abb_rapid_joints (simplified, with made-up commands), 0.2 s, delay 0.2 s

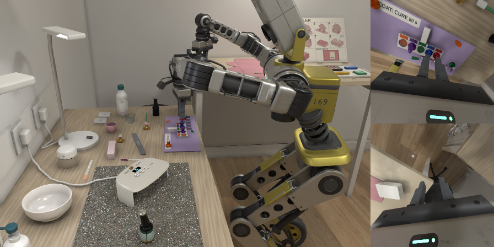R joints 100 72 -73 102 -81 115 -117, 386 -376 918, 0 0 -100, 50 87 0, 35. L joints 106 14 -101 91 105 -82 -83, 428 5 813, 0 0 -100, 38 -93 0, 16. Torso joints 224. Base. Camera 240 1172 1314, 13 -90 -42, -99 -15 0
T_ROB_R: MoveAbsJ [100.0,72.3,-73.1,102.3,-80.6,114.9,-117.2], v10, fine, tool0;
T_ROB_R: g_MoveTo 35.0;
T_ROB_L: MoveAbsJ [106.0,14.2,-101.5,91.3,105.4,-82.4,-83.3], v10, fine, tool0;
T_ROB_L: g_MoveTo 15.7;
Set_torso [223.7];
Set_base [0.0,0.0,0.0];

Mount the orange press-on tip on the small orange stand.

T_ROB_R: MoveAbsJ [100.2,72.2,-73.0,102.2,-80.5,115.1,-117.2], v10, fine, tool0;
T_ROB_L: MoveAbsJ [107.2,7.2,-104.2,79.1,109.2,-81.9,-61.1], v300, fine, tool0;
Set_torso [222.3];
